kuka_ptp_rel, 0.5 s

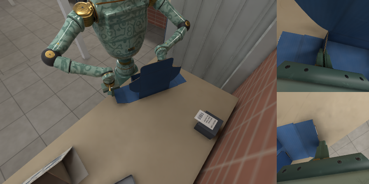R joints 68 61 -100 116 84 -80 96, 349 -285 49, 0 -2 -100, -19 -98 2, 0. L joints 54 36 -89 111 43 -85 101, 442 114 52, 53 -8 -85, -17 -99 0, 2. Torso joints 387. Base. Camera 916 -411 836, -50 30 -81, 54 84 -2

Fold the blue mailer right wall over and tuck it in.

R: PTP_REL {A1 4.61, A2 -4.13, A3 -0.50, A4 2.48, A5 4.55, A6 -5.17, A7 6.98}
R: GRIP(0.1)
L: PTP_REL {A1 0.05, A2 -0.06, A3 0.04, A4 0.09, A5 0.12, A6 -0.23, A7 0.08}
L: GRIP(0.2)
